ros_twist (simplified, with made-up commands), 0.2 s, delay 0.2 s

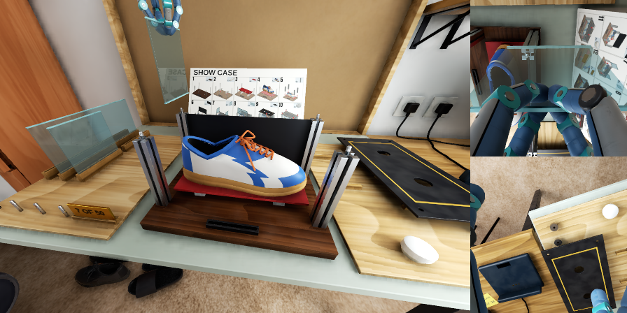R 362 -334 312, 1 0 -100, 69 73 1, 126, tips 0 -71 123, 96 0 108, 0 71 123, -96 0 109. L 478 382 351, 1 -2 -100, 43 90 -1, 2, tips 0 8 122, 8 0 122, 0 -8 122, -8 0 122. Base. Head 28 32. Camera 156 42 292, 76 39 -52, 46 -89 0

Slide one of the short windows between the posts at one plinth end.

right_twist: {linear: {x: 0.000, y: 0.000, z: 0.000}, angular: {x: 0.00, y: 0.00, z: 0.00}}
right_gripper: {position: 0.126}
right_thumb: {thumb_x: 0.000, thumb_y: 0.000, thumb_z: 0.000}
right_index: {index_x: 0.000, index_y: 0.000, index_z: 0.000}
right_middle: {middle_x: 0.000, middle_y: 0.000, middle_z: 0.000}
right_ring: {ring_x: 0.000, ring_y: 0.000, ring_z: 0.000}
left_twist: {linear: {x: 0.002, y: -0.248, z: -0.001}, angular: {x: 0.00, y: 0.00, z: 0.00}}
left_gripper: {position: 0.000}
left_thumb: {thumb_x: 0.000, thumb_y: 0.000, thumb_z: 0.000}
left_index: {index_x: 0.000, index_y: 0.000, index_z: 0.000}
left_middle: {middle_x: 0.000, middle_y: 0.000, middle_z: 0.000}
left_ring: {ring_x: 0.000, ring_y: 0.000, ring_z: 0.000}
cmd_vel: {linear: {x: 0.000, y: 0.000}, angular: {z: 0.00}}
head: {pan: 0.00, tilt: 0.00}
